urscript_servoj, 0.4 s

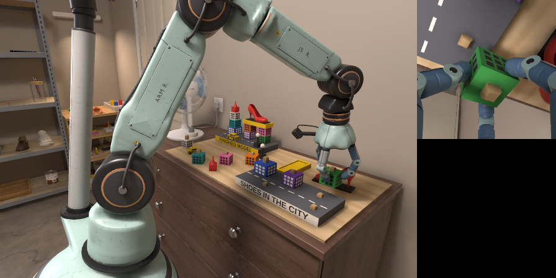R joints 27 13 99 11 52 -33, 442 -207 982, 14 0 -99, 99 0 14, 40, tips 0 -25 145, 26 15 146, -26 15 146. Torso joints 199. Base. Camera -187 -481 1275, 58 76 -30, 79 -61 -1
servoj([0.4761, 0.2197, 1.7296, 0.1898, 0.9146, -0.5752])
rq_move(182)
set_thumb([0.000, -0.025, 0.145])
set_index([0.026, 0.015, 0.146])
set_middle([-0.026, 0.015, 0.146])
set_torso([0.199])
set_base([0.000, 0.000, 0.0000])

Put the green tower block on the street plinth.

servoj([0.4869, 0.1763, 1.8531, 0.2052, 0.8376, -0.5987])
rq_move(209)
set_thumb([0.000, -0.015, 0.142])
set_index([0.007, 0.008, 0.139])
set_middle([-0.006, 0.008, 0.139])
